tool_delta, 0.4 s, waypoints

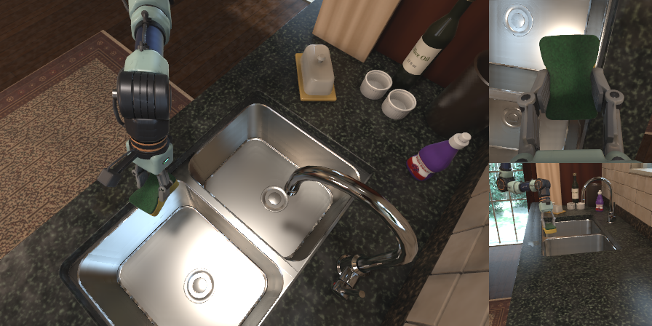R -189 551 201, -18 94 -31, -87 0 49, 46. Base. Camera 836, 2 90 43, 100 -2 0

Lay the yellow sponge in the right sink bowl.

R499494499501500498499 B500500500
